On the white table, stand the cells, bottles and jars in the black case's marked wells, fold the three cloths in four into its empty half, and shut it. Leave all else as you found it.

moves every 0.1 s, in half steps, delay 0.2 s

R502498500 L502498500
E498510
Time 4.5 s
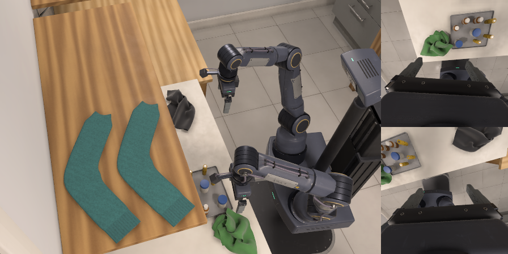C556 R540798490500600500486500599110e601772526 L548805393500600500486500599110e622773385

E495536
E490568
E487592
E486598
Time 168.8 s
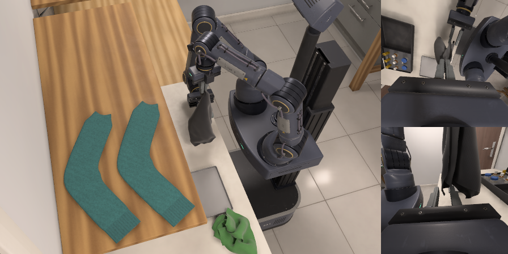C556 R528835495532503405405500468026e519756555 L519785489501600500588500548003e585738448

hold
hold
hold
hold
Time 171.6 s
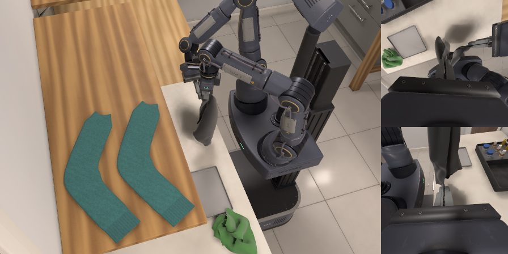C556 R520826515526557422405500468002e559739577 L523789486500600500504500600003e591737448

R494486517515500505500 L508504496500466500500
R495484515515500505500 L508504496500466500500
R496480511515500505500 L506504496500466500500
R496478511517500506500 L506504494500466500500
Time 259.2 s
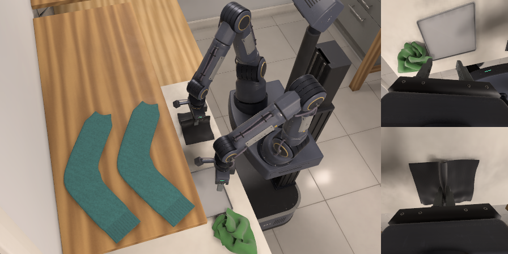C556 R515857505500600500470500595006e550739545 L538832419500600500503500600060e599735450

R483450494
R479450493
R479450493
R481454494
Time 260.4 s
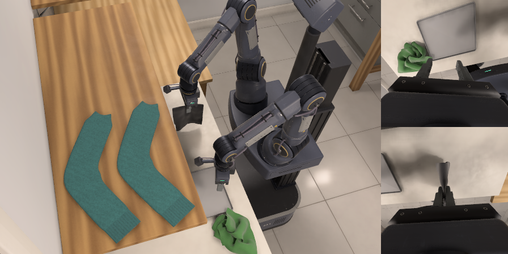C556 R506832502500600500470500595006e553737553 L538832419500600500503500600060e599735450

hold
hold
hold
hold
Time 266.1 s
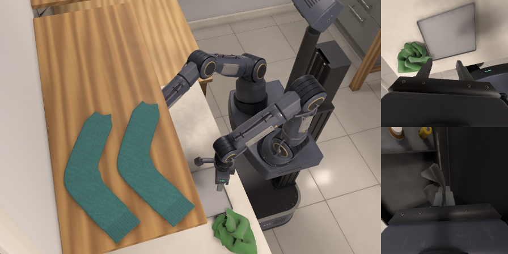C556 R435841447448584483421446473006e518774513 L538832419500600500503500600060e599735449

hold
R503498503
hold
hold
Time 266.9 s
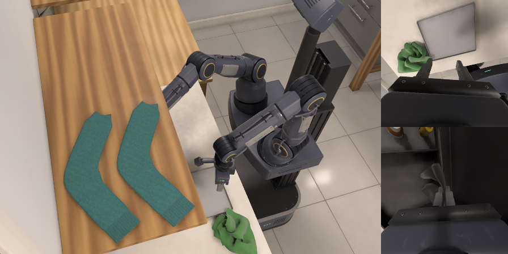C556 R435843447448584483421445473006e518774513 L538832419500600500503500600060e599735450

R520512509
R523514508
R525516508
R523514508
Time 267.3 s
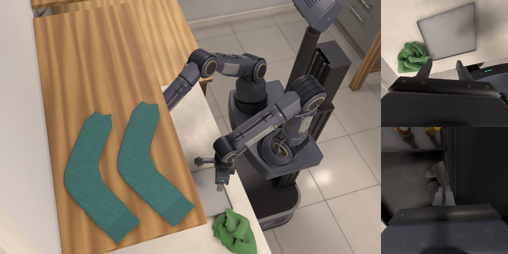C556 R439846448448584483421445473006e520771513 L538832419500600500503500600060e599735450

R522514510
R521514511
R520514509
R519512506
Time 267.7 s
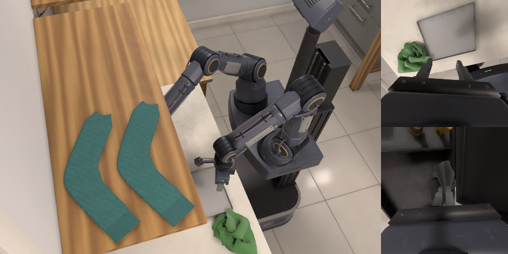C556 R444850450448584483421445473006e522768514 L538832419500600500503500600060e599735450

R513508504
R509504505
R505502504
hold
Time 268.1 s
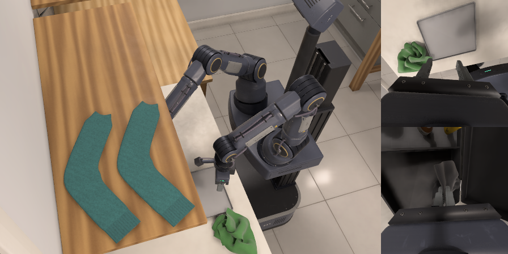C556 R447852450448584483421445473006e523767513 L538832419500600500503500600060e599735450

hold
R505500504
R511500506
R517500506
R521504507
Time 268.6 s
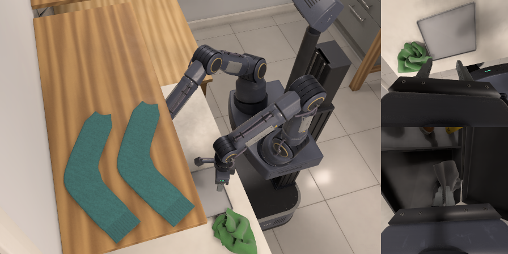C556 R447852451448584483421445473006e524766513 L538832419500600500503500600060e599735450

R524506510
R526506511
R526506511e520488492
R526510511e520490490
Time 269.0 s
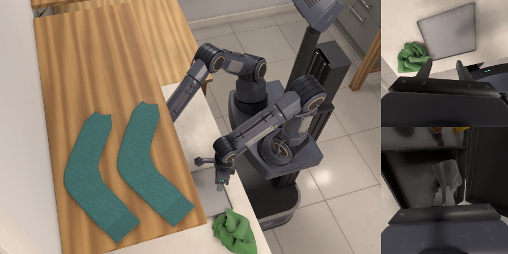C556 R452854452448584483421445473006e527763513 L538832419500600500503500600060e599735450

R524514510e513496492
R520518509e509500492
R517518506e505502491
R513516504
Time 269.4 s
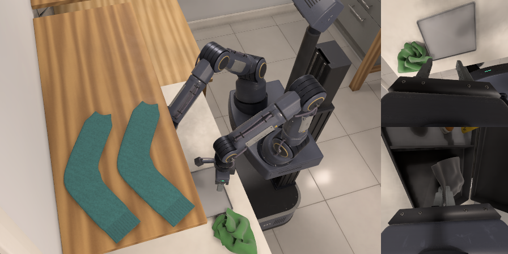C556 R457856454448584483421445473006e531762512 L538832419500600500503500600060e599735450

R511512506
R509508505
hold
R502500501
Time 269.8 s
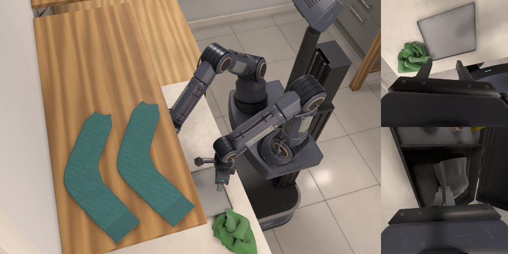C556 R459860455448584483421445473006e532762510 L538832419500600500503500600060e599735450

hold
hold
R501490503
R499482502
R498474499
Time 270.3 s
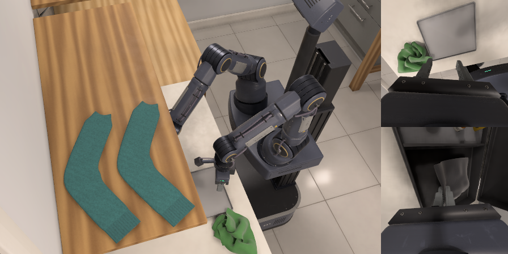C556 R459860455448584483421445473006e532762511 L538832419500600500503500600060e599735450

R496466499
R494454500
R494448500
R494442500
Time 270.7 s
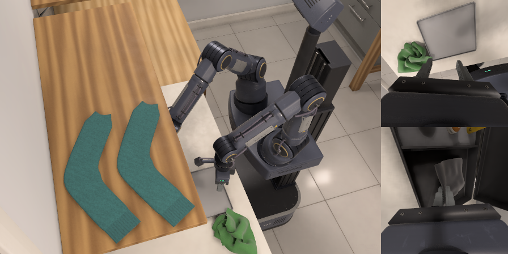C556 R458854454448584483421445473006e532759514 L538832419500600500503500600060e599735450

R491438501500502500500
R491444508498510493500
R493456515496518486500
R494464519496524482500
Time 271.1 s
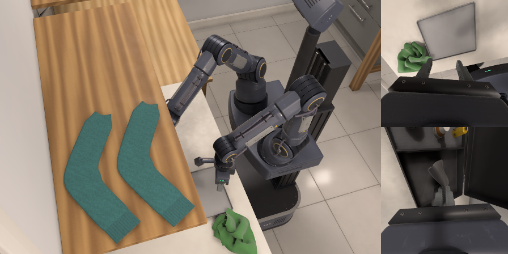C556 R457841454448584483420446475006e531756518 L538832419500600500503500600060e599735450

R492468523494526481500
R495470521494526481500
R495470521494526481500
R495470521494528479500
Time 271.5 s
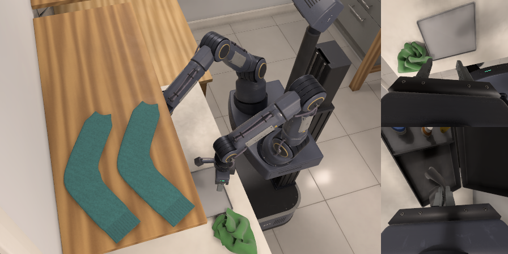C556 R455834458458590488410457492006e529757521 L538832419500600500503500600060e599735450

R494472523494526479500
R495474521494526481500
R494476523495526484500
R492484525494530485500
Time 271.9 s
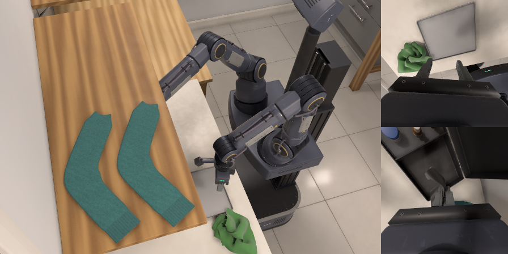C556 R453828463470595491405471512005e525759523 L538832419500600500503500600060e599735450

R487492525495532490500
R484498528496532492500
R487500527496532492500
R487500527496532492500
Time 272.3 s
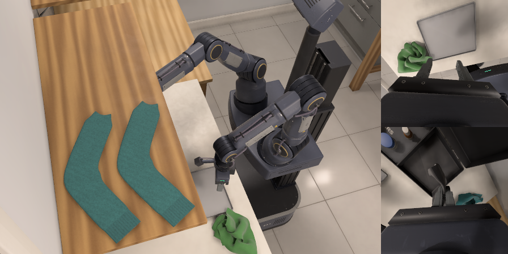C556 R451825468477597494408481534005e523761523 L538832419500600500503500600060e599735450

R486500529496532492500
R487500527494532494500
R487500527494532494500
R487500527496532492500
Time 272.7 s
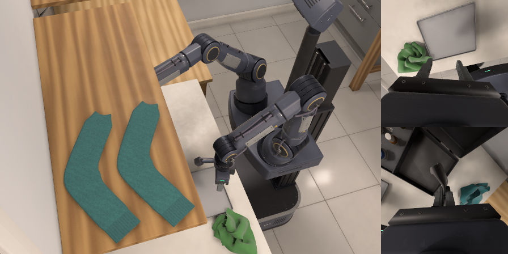C556 R447826473482598496418487556005e520763524 L538832419500600500503500600060e599735449

R487500527496532492500
R485500527496532492500
R486500529496532492500
R487506527494532492500
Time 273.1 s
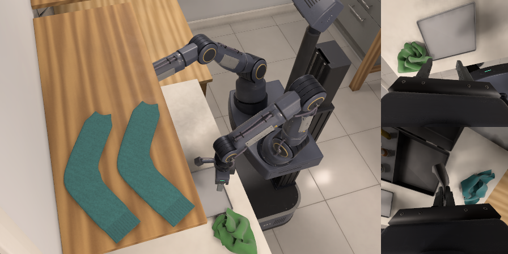C556 R444826479486599496433494574005e517765525 L538832419500600500503500600060e599735449

R489512526494532494500
R490522522497528497500
R494530517500524500500
R498536512500520500500
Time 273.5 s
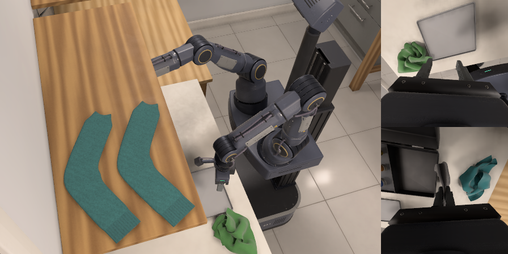C556 R441828484490599495453500588005e515767527 L538832419500600500503500600060e599735449

R499534510500516500500
R499526510500512500500
R500518506499508502500
hold
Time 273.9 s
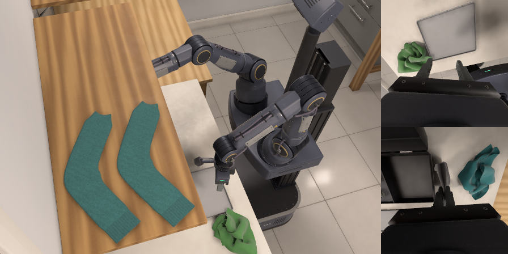C556 R440836487490599497466500594005e514768527 L538832419500600500503500600060e599735449

hold
R501498503500500500500
hold
hold
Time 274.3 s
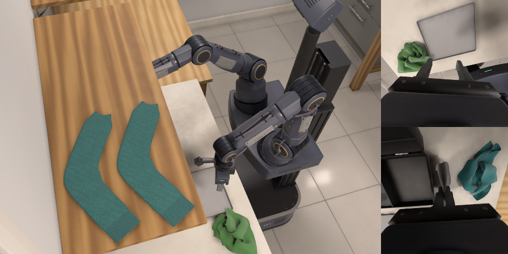C556 R440837487489599497468500595005e514768527 L538832419500600500503500600060e599735449

hold
hold
hold
hold
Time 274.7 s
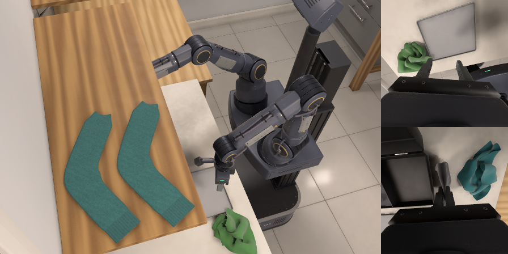C556 R440837487489599497468500595005e514768527 L538832419500600500503500600060e599735449

hold
hold
hold
hold
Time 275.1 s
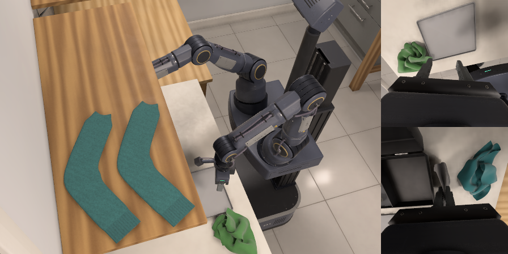C556 R440837487489599497468500595005e514768527 L538832419500600500503500600060e599735449

hold
hold
hold
hold
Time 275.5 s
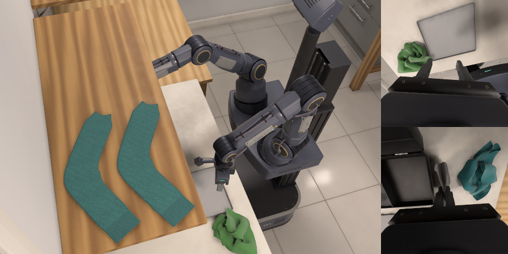C556 R440837487489599497468500595005e514768527 L538832419500600500503500600060e599735449

hold
hold
R503500497
R505504491
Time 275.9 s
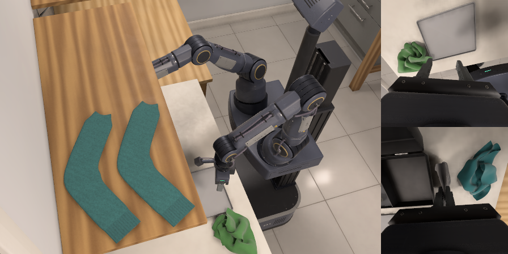C556 R440837487489599497468500595005e514768527 L538832419500600500503500600060e599735449

R507506485
R508508482
R510512476
R512514470
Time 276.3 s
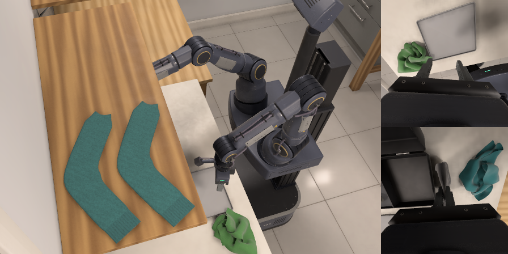C556 R441839485489599497468500595005e514769525 L538832419500600500503500600060e599735449

R513516468
R512516470
R511520472
R511520474
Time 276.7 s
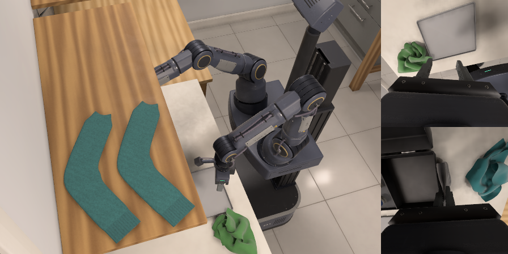C556 R443842478489599497468499595005e515771521 L538832419500600500503500600060e599735449

R511520474
R511520472
R511520472
R511518472499500502500
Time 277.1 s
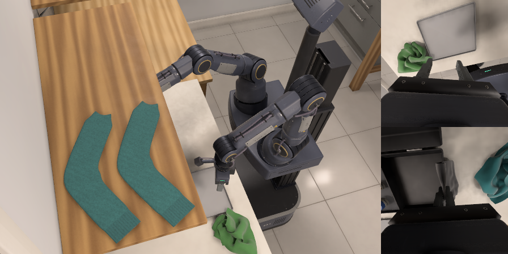C556 R445847472489599497468500595005e515774517 L538832419500600500503500600060e599735449

R512514470499500504500
R512514470498500506500
R512512470497500508500
R511512472497500508500
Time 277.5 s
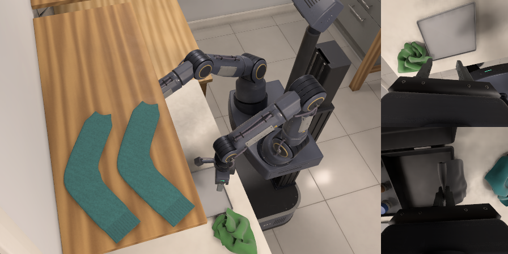C556 R447851465488599497468499595005e516776513 L538832419500600500503500600060e599735449

R511510474496500505500
R510508478496500505500
R510506484
R506502489499500502500
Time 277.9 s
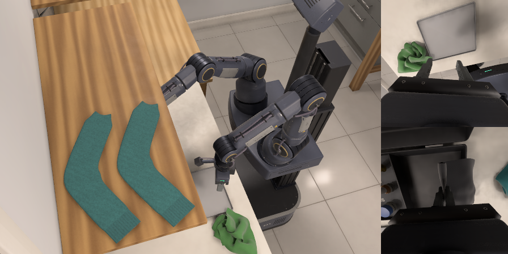C556 R449854459483598494468500595005e518775510 L538832419500600500503500600060e599735449

R504500495
hold
hold
hold
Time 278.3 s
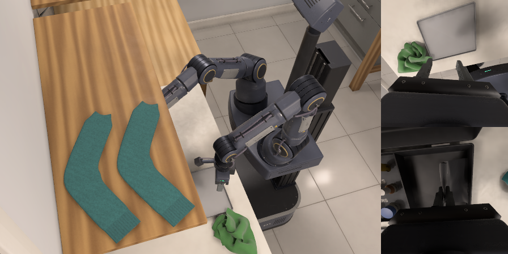C556 R450855457482598494468500595005e518776509 L538832419500600500503500600060e599735449

hold
R503500499
R504504495
R506508489
R507510485
R508514482
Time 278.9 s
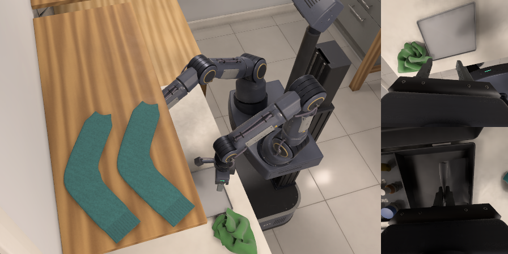C556 R450855456482598494468500595005e519777508 L538832419500600500503500600060e599735449

R509516480
R510518478
R510518478
R506514481499500502500
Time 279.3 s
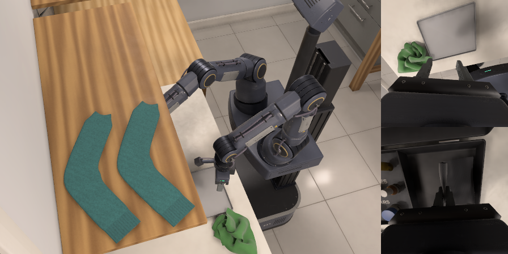C556 R452859451482598494468500595005e519781505 L538832419500600500503500600060e599735449

R507512485
R506508489
R504506493
R503504497
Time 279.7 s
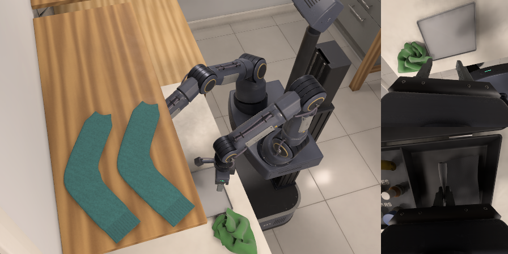C556 R453862447481598494468500595005e519783503 L538832419500600500503500600060e599735449

hold
hold
hold
R501498503500500500521
hold
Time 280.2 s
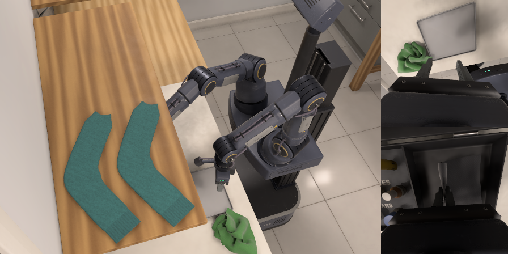C556 R453863446481598494468499595005e519784502 L538832419500600500503500600060e599735449

hold
hold
hold
hold
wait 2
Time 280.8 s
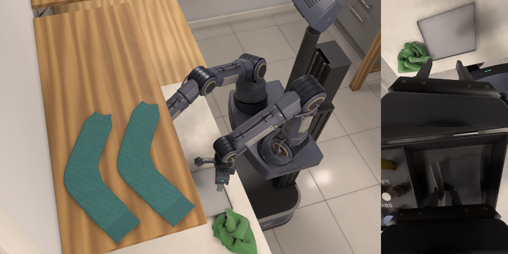C556 R453863446481598494468499595026e519784502 L538832419500600500503500600060e599735449

R503496497
R505494491
R508490484
R510484478
R510476478
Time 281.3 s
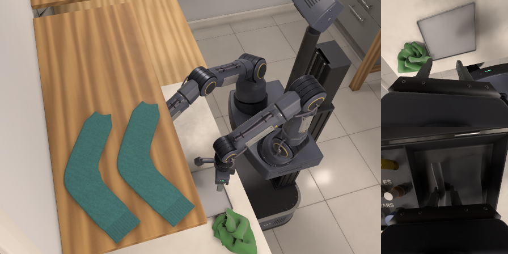C556 R454862445481598494468499595026e520785501 L538832419500600500503500600060e599735449

R511466480
R513456487
R515450494
R516446503
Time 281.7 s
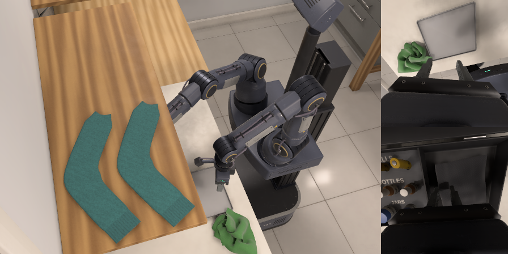C556 R456857440481598494468499595026e521786499 L538832419500600500503500600060e599735449

R517450512
R513456523501500498500
R509466537501500496503
R505476548501500496500
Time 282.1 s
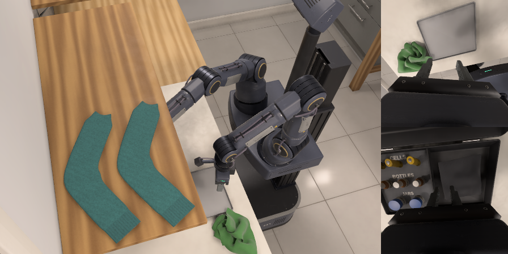C556 R459846441481598494468500595026e524778502 L538832419500600500503500600060e599735450

R503480554501500496506
R502480558501500496500
R500480557501500496500
R502482556502500494500
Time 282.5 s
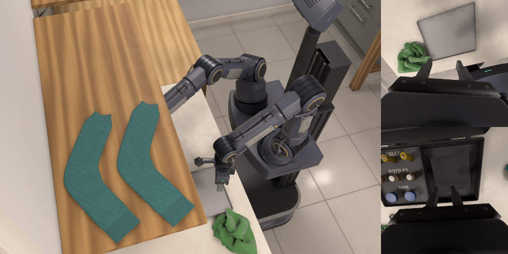C556 R460841451484599495468500595032e525769509 L538832419500600500503500600060e599735450

R503482554502500494504
R502482556501500496500
R500480557501500496500
R502482551501500496500
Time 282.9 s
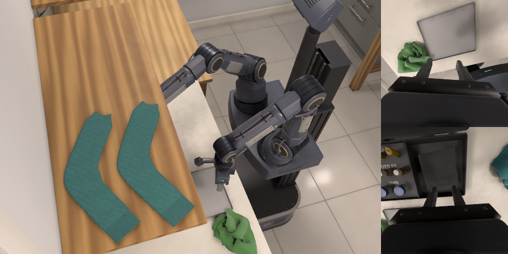C556 R460837462487599496468500595036e525763517 L538832419500600500503500600060e599735449

R502486545501500496503
R502488539
R502488532501502496500
R502490524
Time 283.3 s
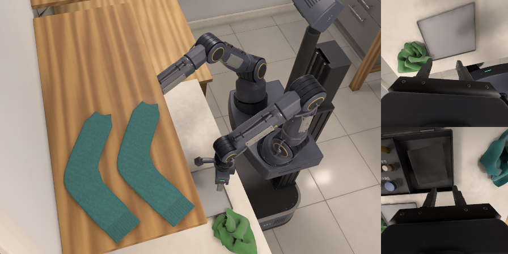C556 R460834473490599497468500595039e526758523 L538832419500600500503500600060e599735450

R500492519
hold
hold
hold
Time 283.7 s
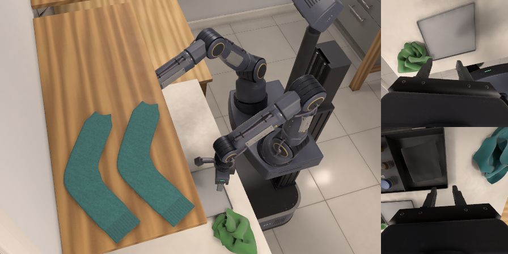C556 R460832477491600497469500595039e526757526 L538832419500600500503500600060e599735450

R501500509500502500500
R501502515498506499500
R498504525496512499500
R498504531497514497500
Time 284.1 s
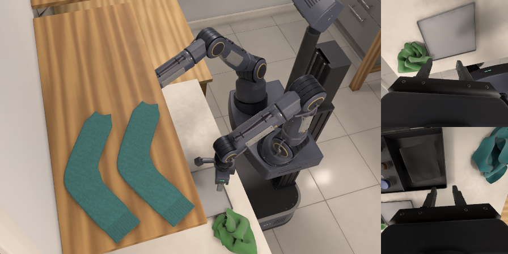C556 R459833479492600497470500596039e526756526 L538832419500600500503500600060e599735450

R497506539497518497500
R495508545494522498500
R493510552493526496500
R493510559493530496497
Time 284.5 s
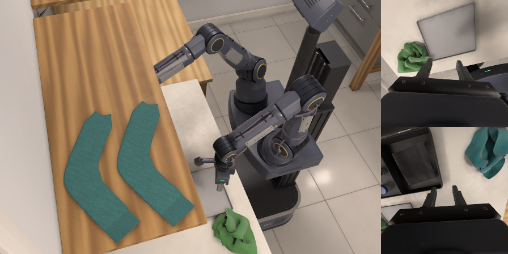C556 R458835486493600495484504599039e526755531 L538832419500600500503500600060e599735450

R494510561493530496500e502490524
R494510561493530496500
R492512561493530496500
R492514563493530496500
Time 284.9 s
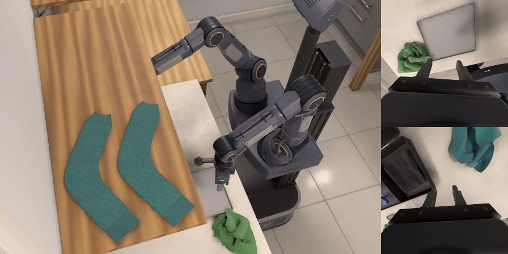C556 R457837499495599491506509599036e526752537 L538832419500600500503500600060e599735450

R494516561493530496500
R494522563492532497500
R492534561491530501500
R493542559492530504500
